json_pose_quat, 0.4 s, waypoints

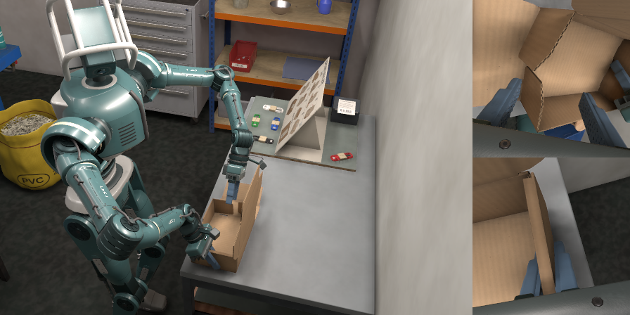R 447 -198 25, 53 -4 -84, -5 -100 2, 9. L 435 34 86, -2 -54 -84, -2 -84 54, 70. Base. Camera 673 -1051 1174, -16 76 -63, 97 23 3
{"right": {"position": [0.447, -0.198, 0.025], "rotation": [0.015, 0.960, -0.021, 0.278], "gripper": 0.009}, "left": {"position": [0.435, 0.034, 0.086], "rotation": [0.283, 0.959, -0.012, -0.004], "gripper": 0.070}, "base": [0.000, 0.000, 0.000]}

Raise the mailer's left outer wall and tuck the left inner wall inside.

{"right": {"position": [0.447, -0.199, 0.024], "rotation": [0.022, 0.959, -0.017, 0.281], "gripper": 0.000}, "left": {"position": [0.435, 0.012, 0.075], "rotation": [0.145, 0.989, -0.010, 0.009], "gripper": 0.056}}
